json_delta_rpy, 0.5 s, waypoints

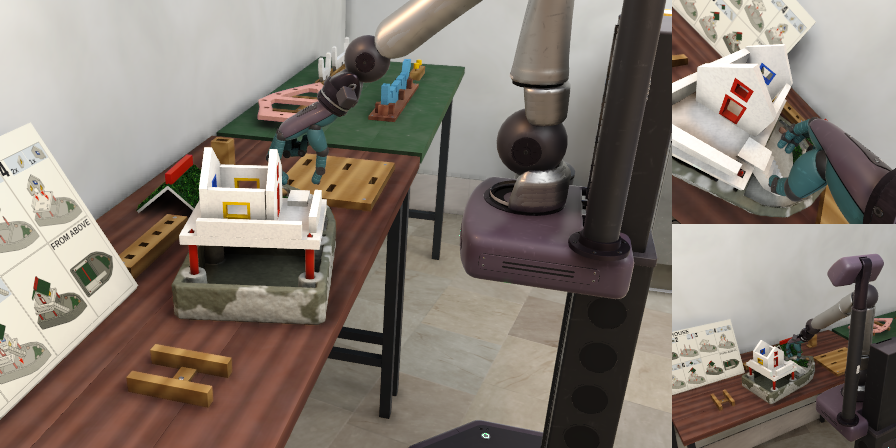R 446 90 165, 0 0 -100, 98 22 0, 41, tips 15 18 124, 24 75 125, 6 75 125, -10 40 66, -22 39 60. Camera 50 1208 635, 25 -87 -43, -96 -29 1

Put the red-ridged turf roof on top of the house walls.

{"arm": {"position": {"x": 82.7, "y": -40.4, "z": 24.2}, "rotation": {"roll": -0.1, "pitch": 0.1, "yaw": -1.7}, "grip": 0.39, "thumb": {"thumb_x": 0.1, "thumb_y": 1.5, "thumb_z": -0.1}, "index": {"index_x": -0.6, "index_y": -1.4, "index_z": -0.1}, "middle": {"middle_x": 0.0, "middle_y": -2.8, "middle_z": -0.5}, "ring": {"ring_x": -1.0, "ring_y": 0.0, "ring_z": 0.0}, "little": {"little_x": 0.2, "little_y": 0.0, "little_z": 0.1}}}
